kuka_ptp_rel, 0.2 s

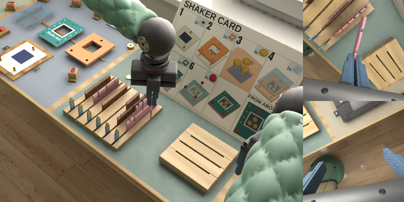R joints -9 117 16 106 116 -88 21, 634 -577 283, 0 0 -100, 0 -100 0, 110. L joints 103 11 -93 97 -77 88 -45, 684 -185 153, 0 0 -100, 77 -64 0, 2. Torso joints 465. Camera 222 -719 903, 45 52 -73, 79 -61 5

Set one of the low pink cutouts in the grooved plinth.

R: PTP_REL {A1 -0.02, A2 -0.02, A3 -0.02, A4 0.05, A5 -0.04, A6 0.05, A7 0.03}
L: PTP_REL {A1 0.32, A2 -3.01, A3 -0.49, A4 -3.25, A5 0.56, A6 -0.19, A7 7.58}
L: GRIP(0.4)
